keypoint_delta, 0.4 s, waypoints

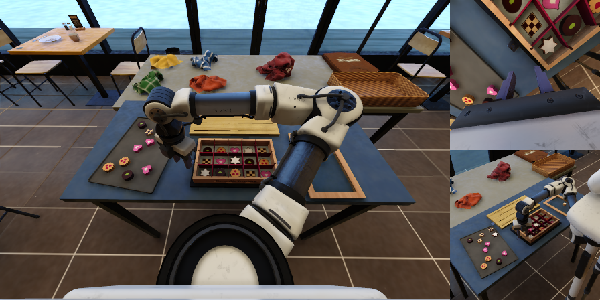R -141 446 304, 0 100 0, 85 0 -53, 40. Base. Head 0 52. Camera 511, 0 78 62, 100 0 0

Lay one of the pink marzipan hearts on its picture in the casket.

R356521508492500486506500517 B500500500
